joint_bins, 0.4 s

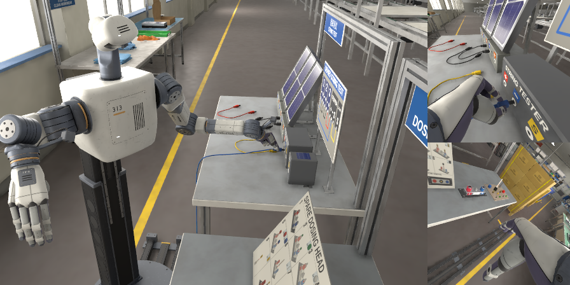R joints 107 104 -83 139 74 -89 57, 363 -422 325, 0 0 -100, 91 -42 0, 96, tips 15 -12 123, 21 106 124, 4 106 125, -13 107 122, -28 104 102. L joints -26 36 36 103 -3 -75 122, 309 716 56, 51 35 -79, 57 -82 0, 4, tips 16 -32 124, 16 -56 126, 7 -45 63, -10 -43 56, -22 -42 51. Torso joints 779. Base. Camera 1084 -648 863, -59 67 -45, 75 66 0

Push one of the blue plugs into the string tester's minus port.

128 128 128 128 128 128 128 255 128 128 128 128 128 128 128 128 128 128 128 128 128 128 128 131 130 127 126 128 127 127 0 128 128 128 128 128 128 128 128 128 128 128 128 128 128 128 128 128 128 128
